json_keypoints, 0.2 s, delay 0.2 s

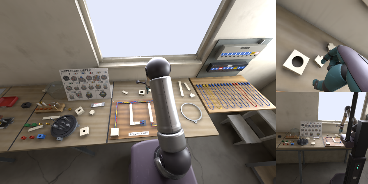R 648 7 919, -7 0 -100, 97 -24 -6, 29, tips 15 16 125, 15 77 125, 7 44 74, -10 40 66, -21 39 60. Base. Head -4 51. Camera 19 150 1673, 63 -5 -77, -7 -100 0
{"arm": {"points": [656.0, 6.7, 1038.6, 624.3, 13.1, 920.4, 672.0, 1.1, 917.3], "thumb": [15.3, 16.2, 124.5], "index": [14.9, 77.3, 125.1], "middle": [6.6, 43.7, 74.1], "ring": [-10.0, 40.3, 65.8], "little": [-21.2, 38.6, 59.8]}, "base": [0.0, 0.0, 0.000], "head": [-0.070, 0.884]}

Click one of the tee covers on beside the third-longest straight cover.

{"arm": {"points": [752.9, -59.2, 1028.2, 726.4, -62.4, 908.6, 775.9, -55.9, 907.9], "thumb": [15.4, 16.1, 124.5], "index": [14.8, 77.3, 125.0], "middle": [6.6, 43.8, 74.2], "ring": [-10.1, 40.4, 65.6], "little": [-20.9, 38.6, 59.8]}, "base": [-0.1, 0.0, 0.001]}
